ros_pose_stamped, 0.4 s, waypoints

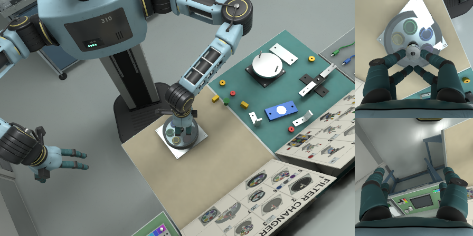R 528 -215 234, 0 0 -100, 0 100 0, 112, tips 19 -66 131, 19 66 131, -19 66 131, -19 -66 131. L 450 182 83, 0 0 -100, -94 34 0, 24, tips 18 18 131, 19 -22 131, -19 -9 127, -19 7 128. Base. Camera 827 139 995, -41 3 -91, 28 96 -10
right_pose: {position: {x: 0.5276, y: -0.2146, z: 0.2342}, orientation: {x: 0.000, y: -1.000, z: 0.000, w: 0.001}}
right_gripper: {position: 0.1117}
right_thumb: {thumb_x: 0.0186, thumb_y: -0.0659, thumb_z: 0.1312}
right_index: {index_x: 0.0186, index_y: 0.0657, index_z: 0.1312}
right_middle: {middle_x: -0.0186, middle_y: 0.0657, middle_z: 0.1312}
right_ring: {ring_x: -0.0186, ring_y: -0.0657, ring_z: 0.1312}
left_pose: {position: {x: 0.4502, y: 0.1824, z: 0.0827}, orientation: {x: 0.572, y: -0.820, z: 0.000, w: 0.002}}
left_gripper: {position: 0.0237}
left_thumb: {thumb_x: 0.0183, thumb_y: 0.0182, thumb_z: 0.1311}
left_index: {index_x: 0.0186, index_y: -0.0217, index_z: 0.1306}
left_middle: {middle_x: -0.0186, middle_y: -0.0087, middle_z: 0.1272}
left_ring: {ring_x: -0.0186, ring_y: 0.0073, ring_z: 0.1277}
base: {forward: 0.0000, left: 0.0000, turn_left: 0.000}

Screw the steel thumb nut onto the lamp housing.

right_pose: {position: {x: 0.5278, y: -0.2146, z: 0.2338}, orientation: {x: 0.000, y: -1.000, z: 0.000, w: 0.001}}
left_pose: {position: {x: 0.4582, y: 0.1786, z: 0.0819}, orientation: {x: 0.362, y: -0.932, z: -0.001, w: 0.002}}
left_gripper: {position: 0.0096}
left_thumb: {thumb_x: 0.0184, thumb_y: 0.0130, thumb_z: 0.1301}
left_index: {index_x: 0.0186, index_y: -0.0111, index_z: 0.1277}
left_middle: {middle_x: -0.0186, middle_y: -0.0117, middle_z: 0.1283}
left_ring: {ring_x: -0.0186, ring_y: 0.0109, ring_z: 0.1287}
base: {forward: 0.0000, left: -0.0002, turn_left: 0.000}
